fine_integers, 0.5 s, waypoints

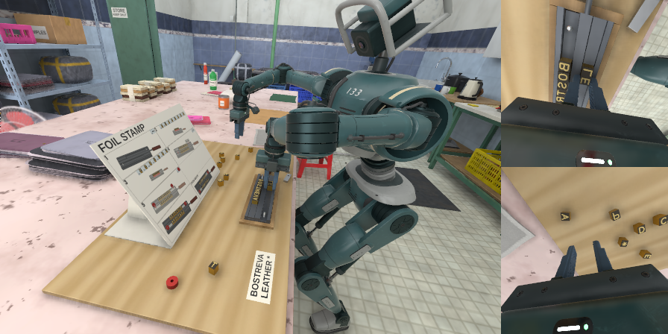R 435 -286 101, 1 0 -100, 46 89 0, 32. L 335 61 50, 1 0 -100, -96 26 -1, 18. Base. Camera 478 714 480, -9 -87 -48, -100 7 6
43538,-28626,10146,7416,30462,6,3208,33493,6116,4991,-19033,24912,-21,1845,0,0,0

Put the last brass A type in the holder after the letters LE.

42541,-28552,9946,8079,30298,1,3256,33493,6116,5991,-19158,24955,-127,2507,15,7,-2
